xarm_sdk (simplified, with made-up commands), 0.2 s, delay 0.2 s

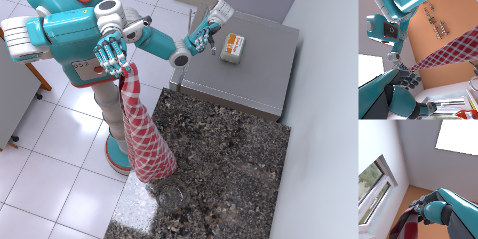R 337 121 1676, 96 16 -22, 26 -37 89, 0, tips 10 36 80, 16 33 83, 3 27 82, -8 28 81, -18 30 72. L 164 363 1400, 97 -15 -18, 4 86 -51, 41, tips 10 -6 82, 14 -56 82, 2 -56 83, -8 -57 80, -18 -58 72. Camera 614 129 2122, -34 12 -93, 27 96 3
right.set_servo_cartesian([337.4, 120.8, 1676.5, 103.6, -23.5, 94.0])
right.set_gripper_position(0)
right.move_thumb(9.7, 36.2, 80.4)
right.move_index(15.6, 33.4, 83.0)
right.move_middle(2.8, 26.9, 82.1)
right.move_ring(-8.4, 28.4, 80.8)
right.move_little(-17.6, 30.0, 72.2)
left.set_servo_cartesian([164.2, 363.5, 1399.9, -109.7, 57.2, -115.5])
left.set_gripper_position(543)
left.move_thumb(10.2, -5.7, 82.4)
left.move_index(14.0, -56.2, 82.4)
left.move_middle(2.5, -56.0, 82.8)
left.move_ring(-7.9, -56.7, 80.5)
left.move_little(-18.2, -57.8, 72.1)

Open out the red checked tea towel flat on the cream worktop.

right.set_servo_cartesian([341.5, 110.4, 1662.6, 99.7, -1.2, 81.9])
right.move_thumb(16.2, 66.3, 54.5)
right.move_index(9.5, 9.5, 67.1)
right.move_middle(4.4, 17.0, 75.3)
right.move_ring(-8.3, 28.6, 80.7)
right.move_little(-18.0, 30.7, 72.2)
left.set_servo_cartesian([164.2, 363.6, 1399.7, -109.7, 57.2, -115.5])
left.set_gripper_position(544)
left.move_ring(-8.7, -56.1, 80.0)
